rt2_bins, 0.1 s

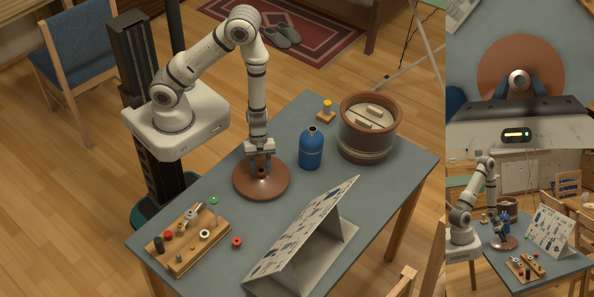R 386 150 51, 31 -20 -93, -54 -84 1, 45. Base. Camera 1260 -625 1467, -55 39 -74, 63 77 -6

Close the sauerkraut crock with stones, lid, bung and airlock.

0 133 127 135 128 126 132 173 128 128 128
